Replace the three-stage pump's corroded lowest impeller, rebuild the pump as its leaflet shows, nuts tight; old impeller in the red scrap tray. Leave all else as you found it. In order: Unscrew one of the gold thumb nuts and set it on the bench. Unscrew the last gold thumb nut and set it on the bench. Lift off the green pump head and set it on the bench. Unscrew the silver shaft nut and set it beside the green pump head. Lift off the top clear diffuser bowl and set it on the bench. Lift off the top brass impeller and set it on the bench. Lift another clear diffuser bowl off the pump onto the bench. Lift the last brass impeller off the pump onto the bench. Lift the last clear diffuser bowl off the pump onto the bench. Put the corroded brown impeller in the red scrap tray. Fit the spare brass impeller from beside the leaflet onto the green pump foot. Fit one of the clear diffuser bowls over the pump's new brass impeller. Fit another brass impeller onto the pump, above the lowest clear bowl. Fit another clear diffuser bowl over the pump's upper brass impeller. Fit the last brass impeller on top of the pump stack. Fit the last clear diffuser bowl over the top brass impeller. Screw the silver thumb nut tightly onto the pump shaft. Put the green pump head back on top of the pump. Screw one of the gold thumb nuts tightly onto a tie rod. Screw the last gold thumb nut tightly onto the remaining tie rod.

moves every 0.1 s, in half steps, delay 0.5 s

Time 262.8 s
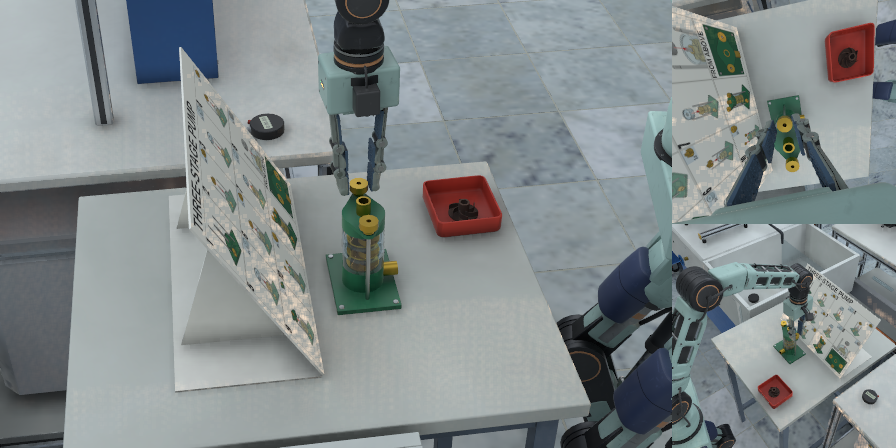C538 R503726557500600500591500541030e585626571

R500500500500392500500
R500500500499392498500
R500500500499392498500
R500500500500392500500
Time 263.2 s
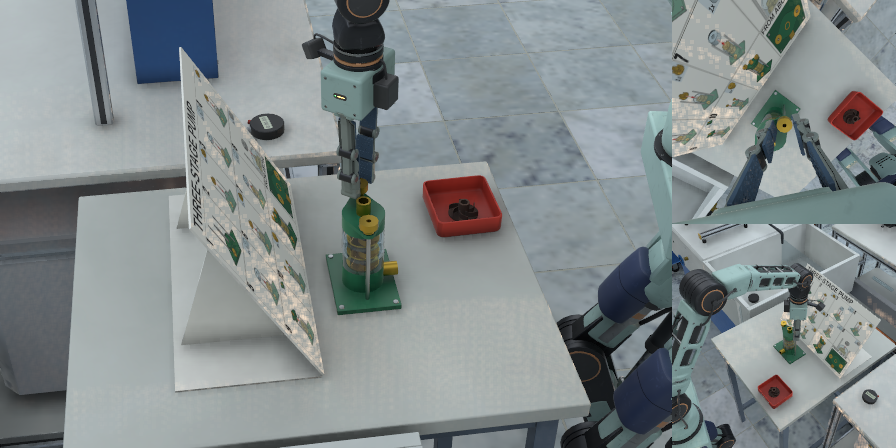C538 R503726557500600500531500595030e584626575

R500500500498390501500
R500500500500390500500e496502514
R500500500500392500500
R499500498499390498500
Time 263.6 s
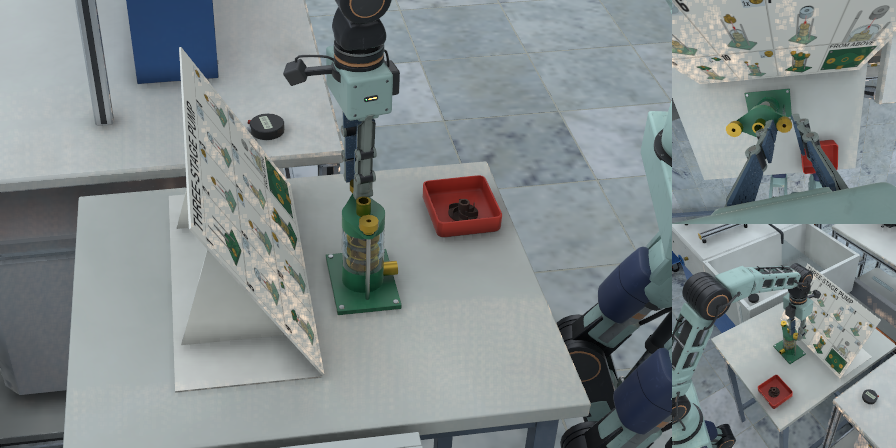C538 R503726557500600500451500587030e582627580

R500500500499390498500
R498500501500390500500
R500500500500392500500
R500500500500394500500
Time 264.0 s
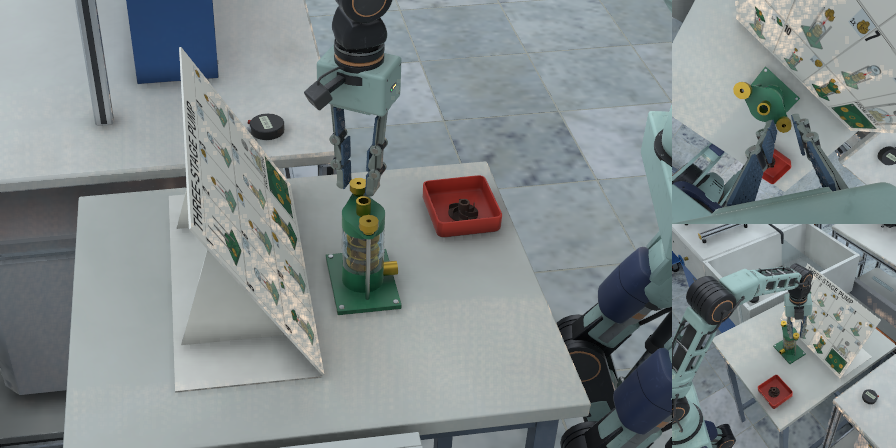C538 R503726557500600501403500523030e582627584

R500500500500402500500
R502500499499414498500
R500500500499448498500
R498500501500482500500
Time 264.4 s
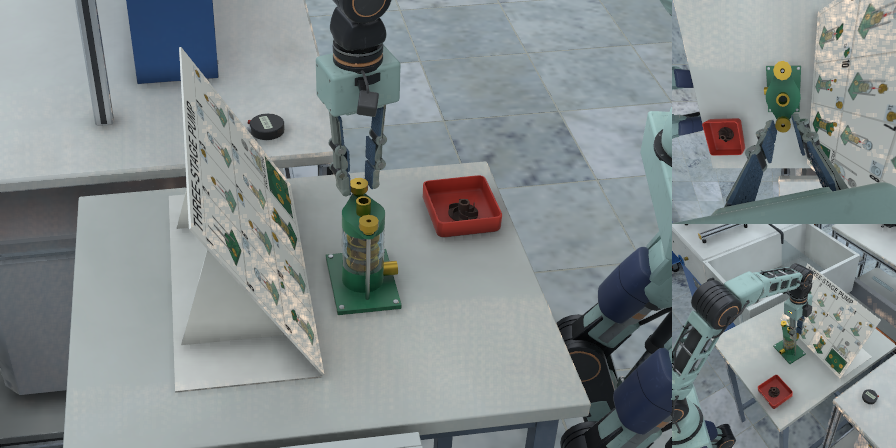C538 R503726557500600501418500443030e580628588

hold
R502500499498500501484
hold
hold
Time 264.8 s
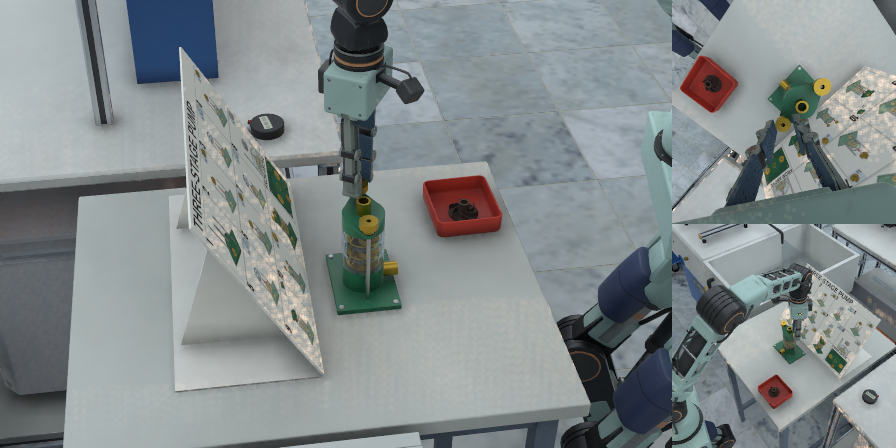C538 R503726557500600500471501404030e579629592

R499500498
hold
hold
hold
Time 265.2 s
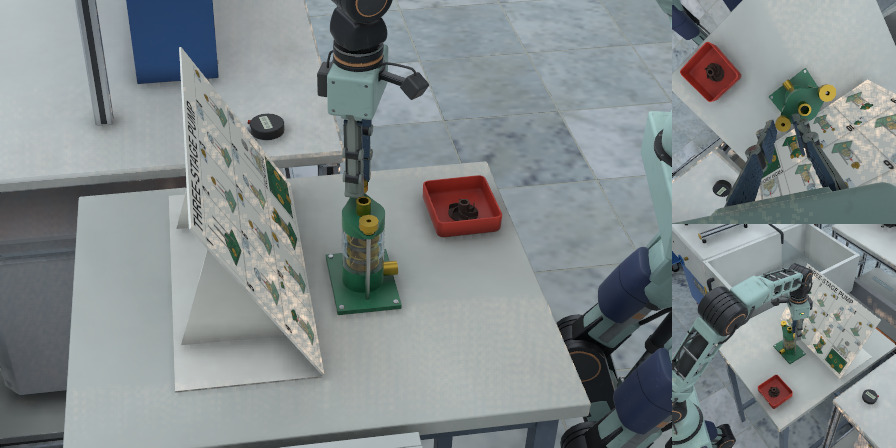C538 R503726557500600500475500403026e579629593

hold
R499500498500546500500
R499500498500592500500
R499500498500606500500
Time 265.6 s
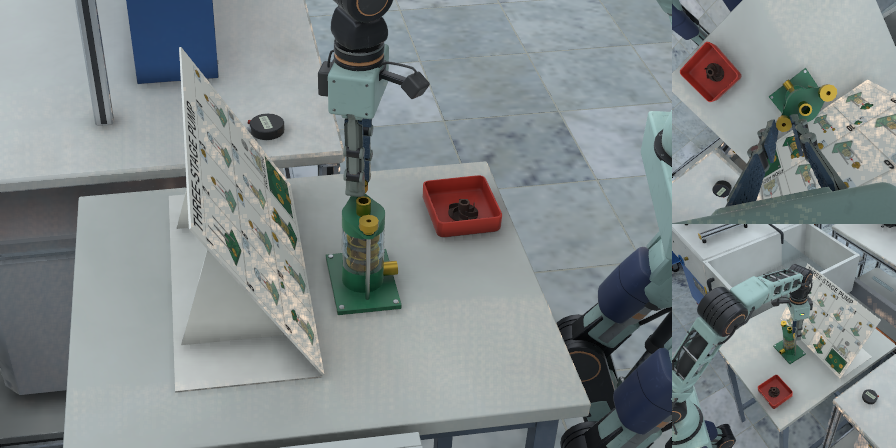C538 R503726557500600500475500403025e579629593

R499500498500606500500
R499500498502608499500
R499500498502608499500
R498500497500608500500
R498500497500608500500
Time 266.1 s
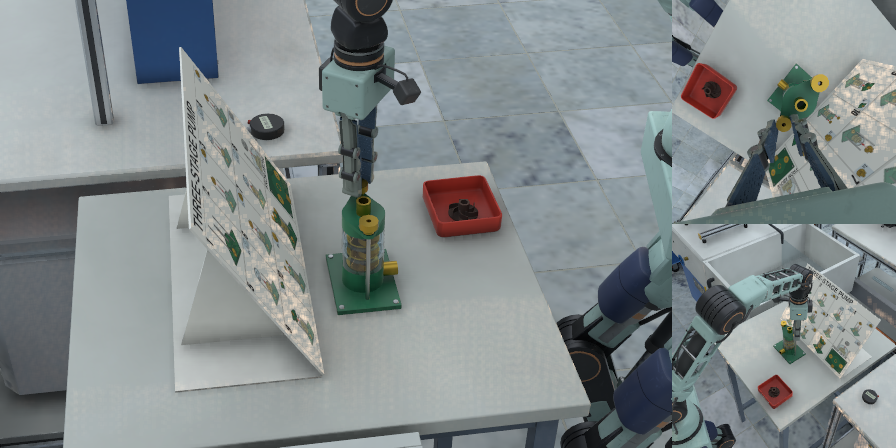C538 R503726557500600500436500423025e580628589

R498500497502608499500
R498500497502608499500
R498502497500608500500
R496502497501608502500
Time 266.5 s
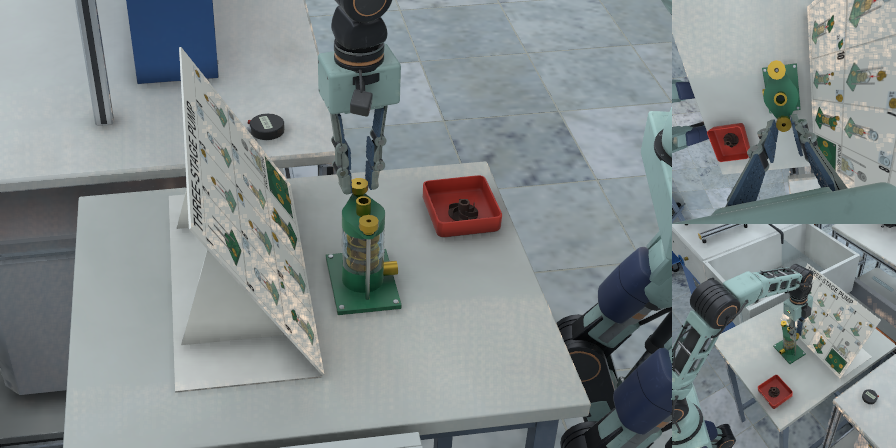C538 R503726557500600500400500493025e582627585

R496502497501608502500
R496502497501604502500
R497502499501582502500
R497502499501558502500
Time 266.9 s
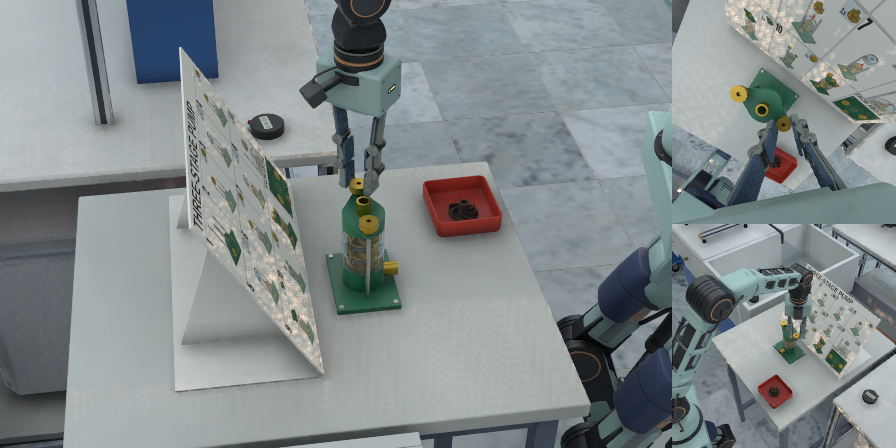C538 R503726557501600500426500568025e582627580

R497502499501546502500
R497502499501546502500
R497502499503544501500
R497502499503544501500
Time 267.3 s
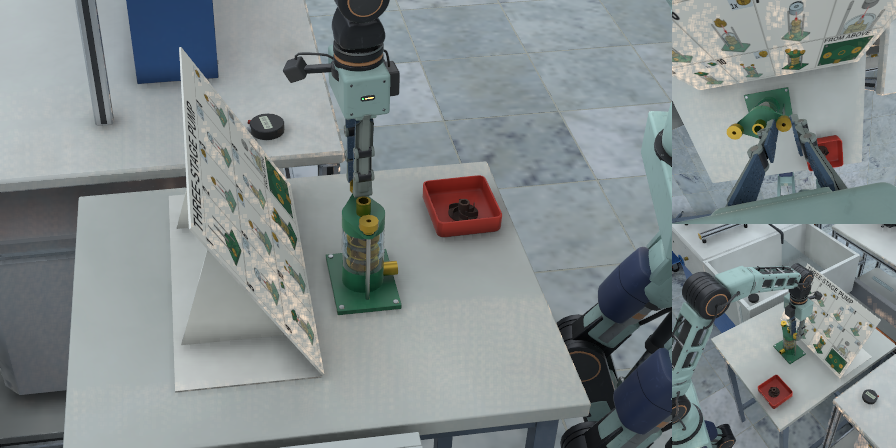C538 R503726557501600500495500600025e583626576

R497502499501546502500
R497502499500546500500
R497502499500546500500
R497502499501544502500
